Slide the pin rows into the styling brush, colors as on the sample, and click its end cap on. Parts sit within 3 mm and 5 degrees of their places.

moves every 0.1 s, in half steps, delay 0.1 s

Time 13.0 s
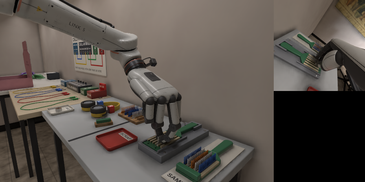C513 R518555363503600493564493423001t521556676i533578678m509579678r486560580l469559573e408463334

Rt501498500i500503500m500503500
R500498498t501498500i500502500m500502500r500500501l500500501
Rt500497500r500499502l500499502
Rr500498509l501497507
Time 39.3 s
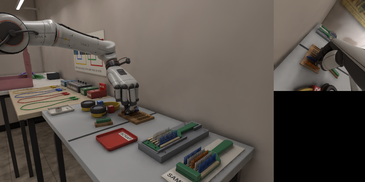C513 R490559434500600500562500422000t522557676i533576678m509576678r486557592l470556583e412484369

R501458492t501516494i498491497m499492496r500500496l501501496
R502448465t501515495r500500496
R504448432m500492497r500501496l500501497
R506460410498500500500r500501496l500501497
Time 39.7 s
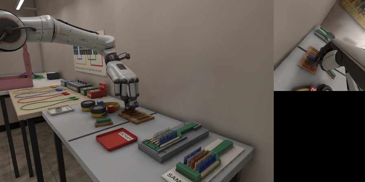C513 R490552431500600500562500422000t521558676i534576678m509576677r486557587l470557578e411481366

R505476400496500501500
R506490393494500501500t502516494r499501496l500501497
R507496391494500501500
R508500393492500501500
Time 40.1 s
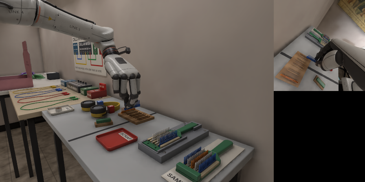C513 R492546410500600499562499422000t521557676i534575678m509576678r486558582l470558575e406469351

R508498393492500501500i498492497r500502498l500501498
R508498393492498501500
R507500391492498501500
R505500391492500499500r499502499
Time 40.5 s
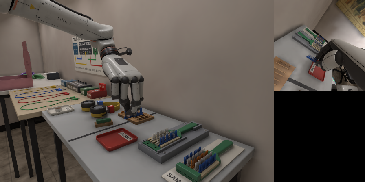C513 R494546387499600495563497423000t521557676i534576678m509576678r486560580l469559572e401462338

R506502395492500499500
R507512401
R507522411496500501500
R503524437
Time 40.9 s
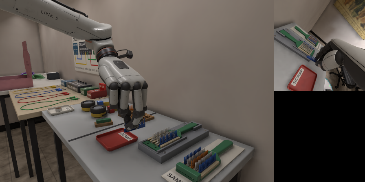C513 R495548364498600491564494423000t521558676i533576678m509576678r485561579l469560572e395458327

R502522463
R500514486
R499504496
R500498500
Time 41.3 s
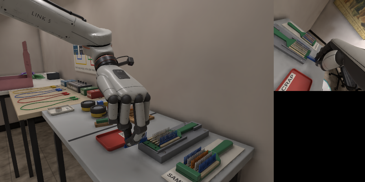C513 R496552354498599490564494423000t521558676i533576678m509576678r485561579l469560572e393457324

hold
R500500500
R500506500
R500512500
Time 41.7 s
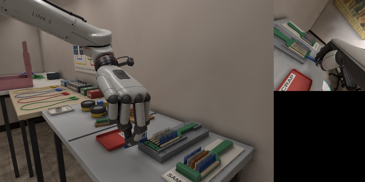C513 R496552354498599490564493423000t521558676i533576678m509576678r485561579l469560572e393457324

R500512500498500498500
R500510500
R502506502500500500500
R507502505
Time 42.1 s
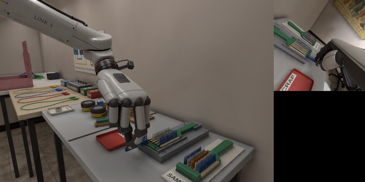C513 R496555354499599489564492423000t521558676i533576678m509576678r485561579l469560572e394458325

R512500508
R512498510
R514498512502500498500
R517500513503500495500
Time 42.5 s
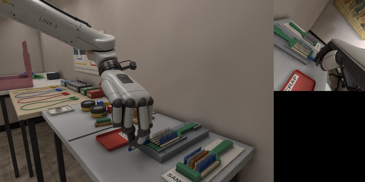C513 R498555356498599489564493423000t521558676i533576678m509576678r485561579l469560572e396458327

R521500517503500495500
R524500518503500495500
R521502517504500497500
R514500512t502512496i499495498m499493497
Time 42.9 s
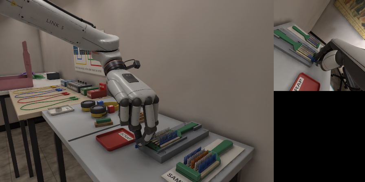C513 R503555360501600491564492423000t521558676i533575678m509576678r485561579l469560572e399459329

R507500505502500498500t500504499i500498499m500498499
Rt500499500i500501500m500501500
Rt500499500i500501500m500502500
Rt500499500i500502500m500502500
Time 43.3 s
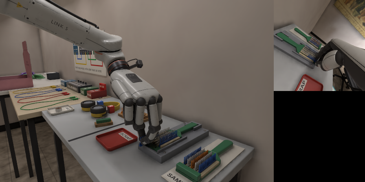C513 R505555362502600492563492423000t521556676i534576678m510576678r485561579l469560572e400460330

Rt500498500i500503500m500503500
Rt500497500i500504500m500503500
hold
Rt500499500i500503501
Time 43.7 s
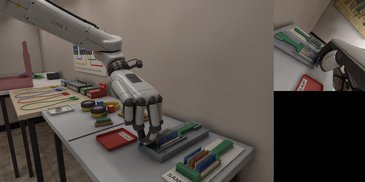C513 R505556362502600492563492423004t521554676i533578677m510580678r485561579l469560572e400460330

Rt500501500i500503501
R498498498r501500500l499500500
R493500493i500502500
R485500486
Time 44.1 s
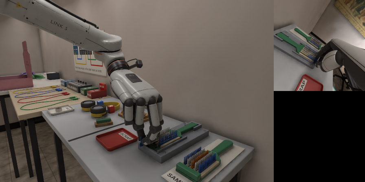C513 R505555362503600492563492423006t521553676i533582678m509581678r486561579l468560572e400460330

R474500478t500499500i500500499m500501500r500499502l500500502
R465498472i500499500r499498505l502497506
R465498472502500502500t500498500r500495507l502497509
R468498479507500505500r500498509l501498505
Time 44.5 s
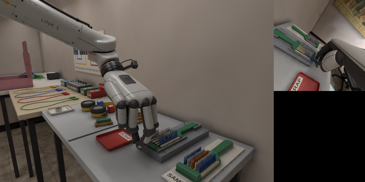C513 R500556358503600492563492423007t521553676i533582678m509581678r486560581l468559574e396458326

R474498492514500510500l502497505
R480496502521500513500r500499504l501498504
R494496509518500511500r500500503
R506496513509500506500r500500503
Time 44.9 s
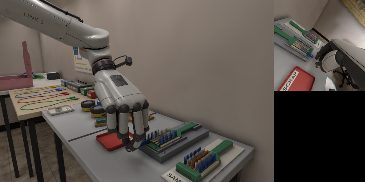C513 R494556356497600503564504423009t521552676i533581678m509582678r486557590l470554582e390457321

R517500517505500503500l500501502
R522500519r500500502
R526498520
R526498520
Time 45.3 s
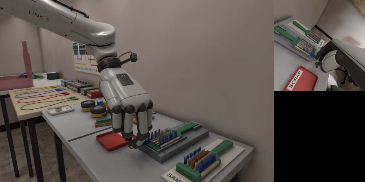C513 R497555360493599508563510423008t521552676i533581678m509582678r486557593l469555584e393457323

R522500519
R517500515
R512498510
R507498505
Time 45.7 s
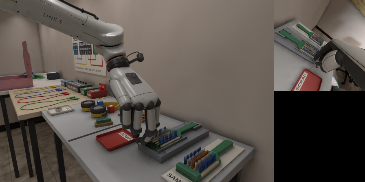C513 R502556364493599507563510423008t521552676i533581678m509582678r486557594l469555585e398459326

R502498502
Ri501501500
hold
hold
